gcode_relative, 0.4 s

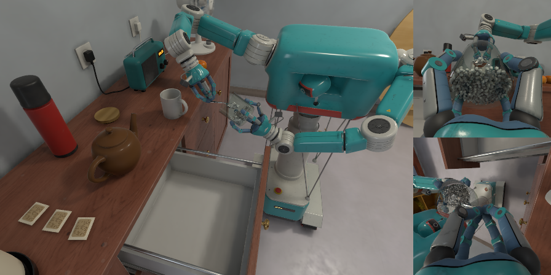R 328 -406 317, 7 52 -85, -74 -54 -39, 1, tips 0 -6 122, 9 0 125, 0 8 124, -8 0 123. L 326 -291 275, 0 -86 52, -66 39 65, 81, tips 0 47 123, 50 0 123, 0 -48 123, -46 0 123. Camera 1022 -207 770, -71 -22 -67, -28 96 -2

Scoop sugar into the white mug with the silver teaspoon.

T1 G91 G1 X-2.4 Y-1.3 Z-1.2 A-0.4 B-12.8 C1.3 S0.0
T2 G91 G1 X0.0 Y0.0 Z0.0 A0.0 B0.0 C0.0 S66.5
